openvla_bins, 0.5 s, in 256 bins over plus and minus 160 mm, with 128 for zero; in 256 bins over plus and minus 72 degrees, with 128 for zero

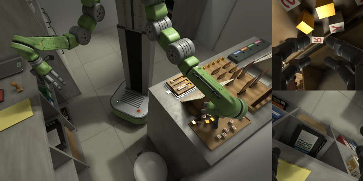R -498 -53 832, 4 60 80, 89 34 -30, 126, tips 18 -74 147, 18 74 147, -18 74 147, -18 -74 147. L 403 110 762, 20 19 96, -93 -27 24, 23, tips 18 19 147, 18 -19 146, -18 -19 146, -18 19 146. Base. Camera 736, -4 -60 -80

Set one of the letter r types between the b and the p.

128 128 128 128 128 128 255 128 128 128 128 128 128 128 128 128 128 128 128 128 129 129 128 128 128 2 128 124 127 128 133 127 128 131 128 128 124 128 128 128 128
